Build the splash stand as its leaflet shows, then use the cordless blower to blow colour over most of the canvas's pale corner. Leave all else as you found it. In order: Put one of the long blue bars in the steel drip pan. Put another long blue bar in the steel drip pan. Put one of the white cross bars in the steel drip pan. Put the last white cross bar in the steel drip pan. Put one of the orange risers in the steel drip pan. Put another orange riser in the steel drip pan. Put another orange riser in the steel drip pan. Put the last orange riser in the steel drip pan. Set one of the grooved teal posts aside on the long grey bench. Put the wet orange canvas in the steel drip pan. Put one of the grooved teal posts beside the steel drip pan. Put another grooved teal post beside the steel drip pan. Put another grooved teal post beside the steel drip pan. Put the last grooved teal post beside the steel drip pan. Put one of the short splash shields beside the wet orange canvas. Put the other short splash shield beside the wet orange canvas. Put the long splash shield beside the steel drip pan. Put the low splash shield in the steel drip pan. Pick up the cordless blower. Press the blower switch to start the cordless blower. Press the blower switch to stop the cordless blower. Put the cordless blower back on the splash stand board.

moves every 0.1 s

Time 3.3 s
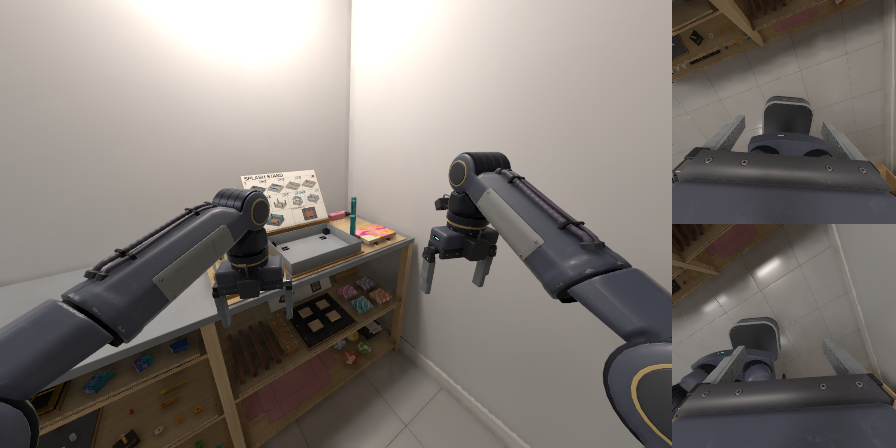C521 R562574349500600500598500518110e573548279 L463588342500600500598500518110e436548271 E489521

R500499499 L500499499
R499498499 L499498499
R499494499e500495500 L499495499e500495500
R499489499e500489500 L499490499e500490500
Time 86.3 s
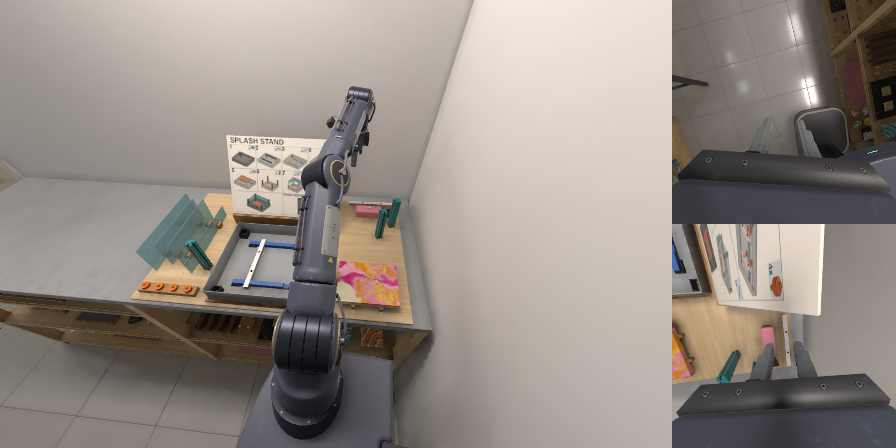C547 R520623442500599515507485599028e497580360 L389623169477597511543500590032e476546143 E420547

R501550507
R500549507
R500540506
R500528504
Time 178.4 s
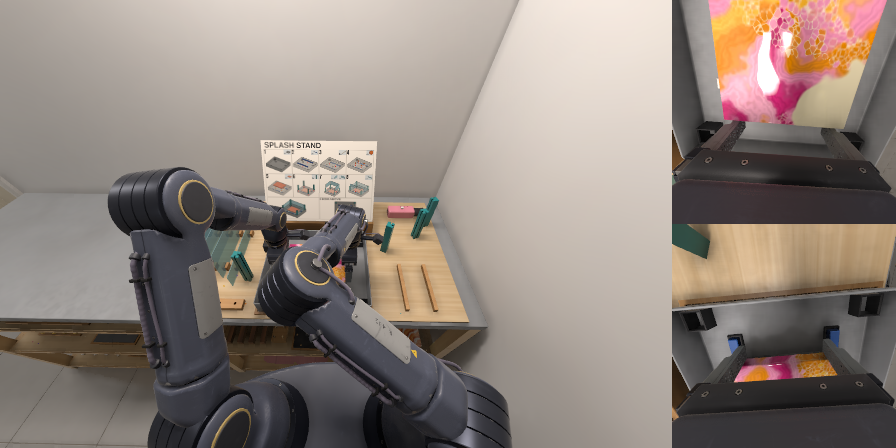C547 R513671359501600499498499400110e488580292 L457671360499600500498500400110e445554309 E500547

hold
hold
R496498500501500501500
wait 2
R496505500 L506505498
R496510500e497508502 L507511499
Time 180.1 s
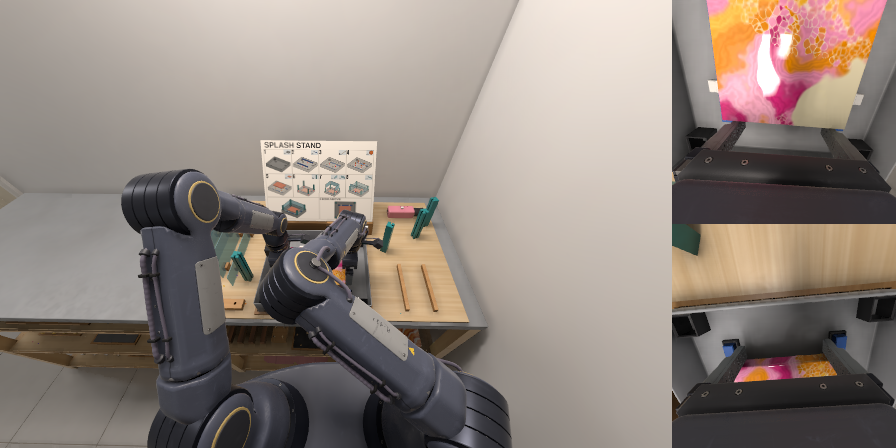C547 R514676359500600500498500400110e487582294 L457676360500600500498500400110e445557312 E500547

R506487500 L496486499
R505474500500499500500 L498474498
R508464503500496499500e506485495 L497463495500497499500
R514460506501493498500e509485498 L494459492500492499500
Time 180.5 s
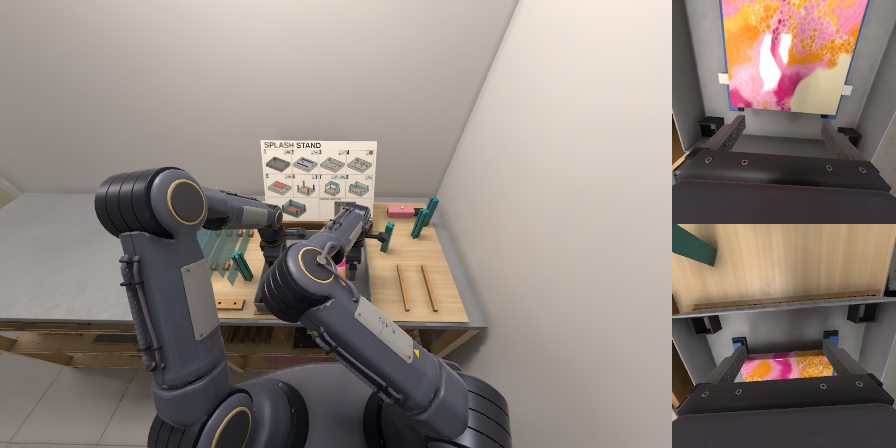C547 R516667360501600500500500400110e489577293 L455667360501600500499500400110e442552306 E500547

R520460511501488498500e513484503 L489459490500487498500
R526464514500484497460 L487462487500484497500
R530467517500483496460 L485465485501482496500
R531469518501482496460 L485468485501481496500
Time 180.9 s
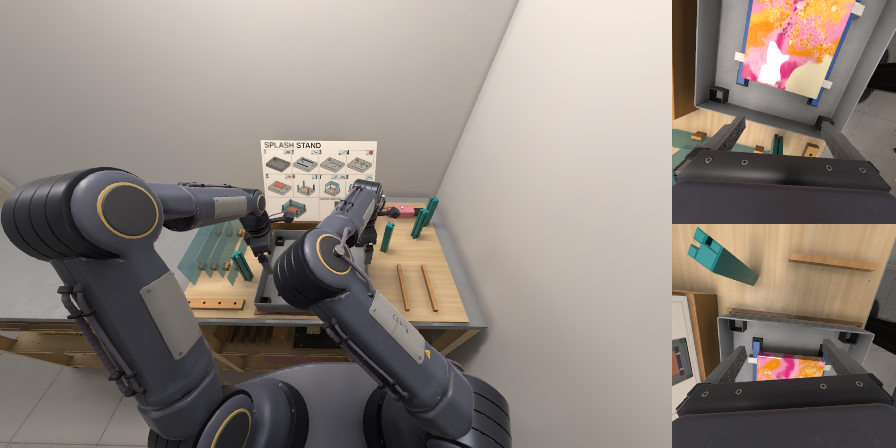C547 R526652366505600501520500402110e496571295 L450651355505600501521500402110e437544292 E500547

R531471518501482496500 L484470485501481497500
R530474518502482496460 L484472485501482497500
R531475518502482496467e518492511 L484474485501482497500
R530478517503482496500e517494511 L484476485501482497500
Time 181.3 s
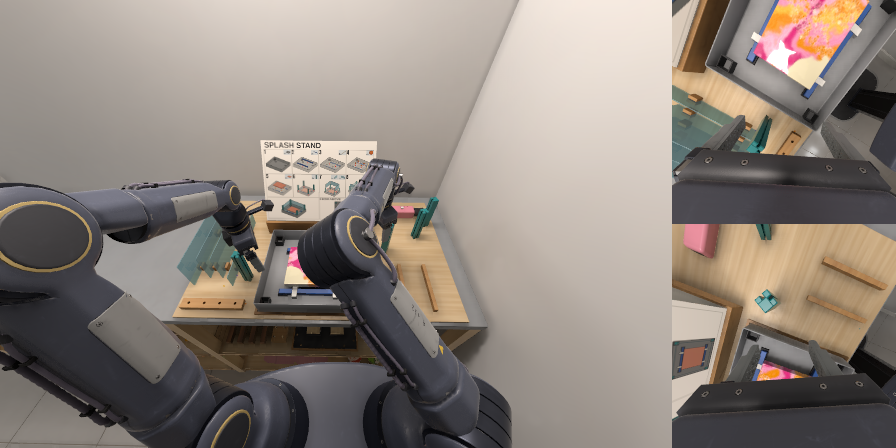C547 R538640374510599505545500411068e504566299 L442639349509599505546500411110e431540279 E500547

R531480518503482496500 L484477485502482497500
R530482518502482497500 L485479485502482497500
R530485519502483497500 L484482486502482497500
R530487519503482497500 L483484486502482498500
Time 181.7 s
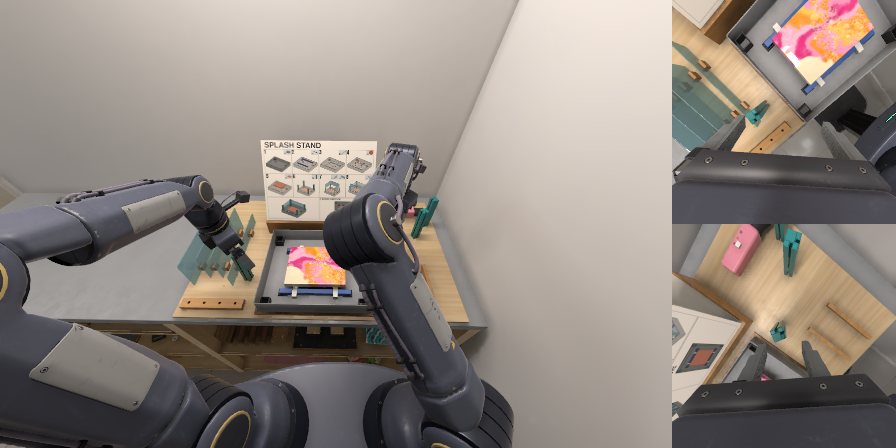C547 R551633382513599511567500426050e513563304 L435630344512599511568500427110e427538266 E500547

R529489518504482497500 L483486485502482498500
R530490518504482498500 L482486484503482498500
R529493518504483498500e522499512 L483489484503482498500
R530495518504482498500 L483491485503482498500
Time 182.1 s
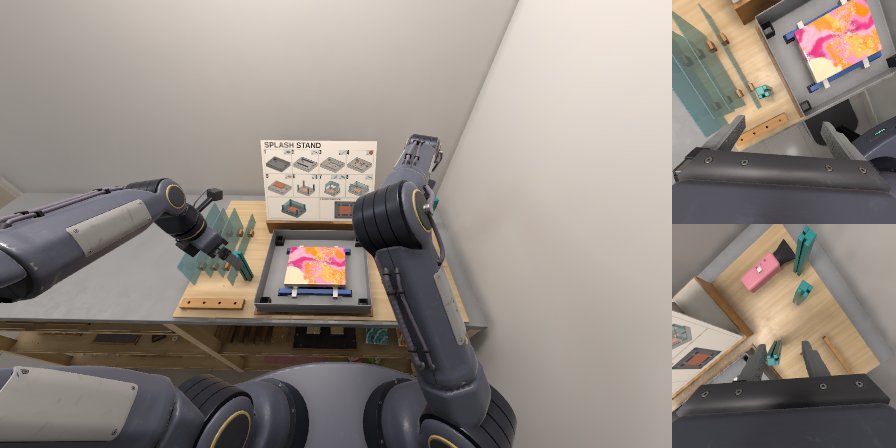C547 R563629390512597519584501446050e523560308 L428625338511598518585500447110e422539254 E500547

R529498519504482498500 L484493487503482499500
R529500519504482498500 L485495488503483499500
R529503519504482498500 L489496490502487499500
R530505519504482499500 L492497492502491500500
